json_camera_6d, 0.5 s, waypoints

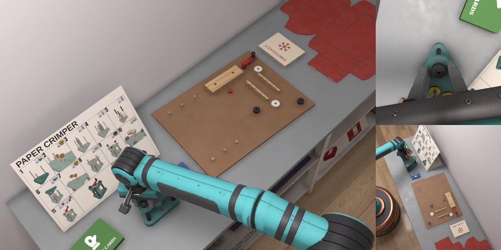R -133 238 1389, 7 58 81, -99 -5 13, 33. Camera 1403, -7 -57 -82
{"arm": {"position": [-0.133, 0.238, 1.389], "rotation": [-0.116, 0.816, -0.567, -0.991, -0.054, 0.125], "gripper": 0.033}}

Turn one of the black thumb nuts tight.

{"arm": {"position": [-0.134, 0.238, 1.389], "rotation": [0.918, 0.283, -0.277, -0.391, 0.767, -0.509], "gripper": 0.033}}
